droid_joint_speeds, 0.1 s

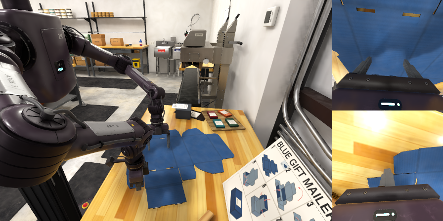R joints 62 51 -102 102 -60 -24 136, 373 -220 33, 1 0 -100, -1 100 0, 0. L joints 60 22 -92 72 -53 -8 43, 482 7 32, 0 -35 -94, 100 1 0, 92. Torso joints 924. Base. Camera 414 -659 596, 14 88 -46, 99 -16 0

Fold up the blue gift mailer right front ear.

[-0.10, -0.10, -0.03, -0.15, 0.12, -0.03, -0.07, 0.99, -0.06, -0.11, -0.04, -0.22, 0.09, 0.04, -0.11, 0.16, -0.001, 0.000, 0.000, 0.00]
